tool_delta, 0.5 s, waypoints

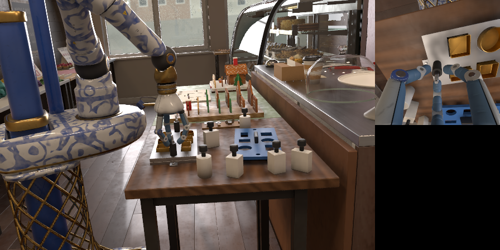R -73 338 1027, 1 100 -1, 67 0 74, 29, tips 0 -23 147, 19 11 146, -20 11 146. Base. Camera 411, -2 27 96, 100 7 0

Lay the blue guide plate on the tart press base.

R460552442500500520504t500499500i503501500m498501500 B500500500
